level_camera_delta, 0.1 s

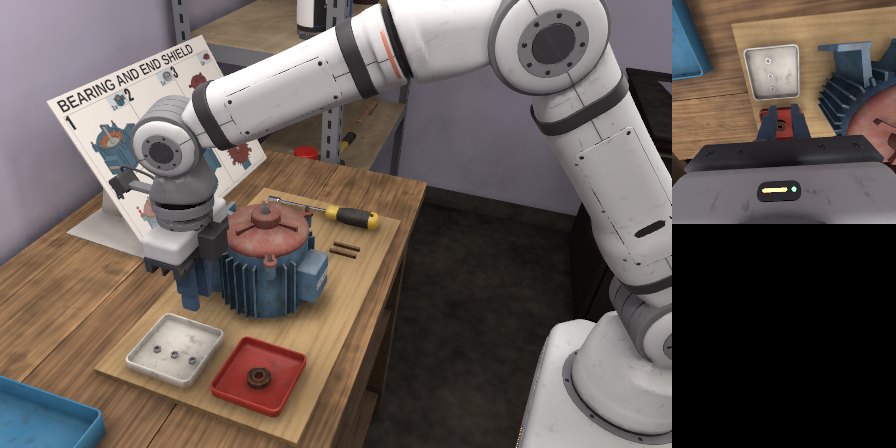R -155 478 511, 1 100 0, 34 0 94, 19. Camera 602, 3 57 82, 100 -5 0

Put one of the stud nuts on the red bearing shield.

R489549481500500500500
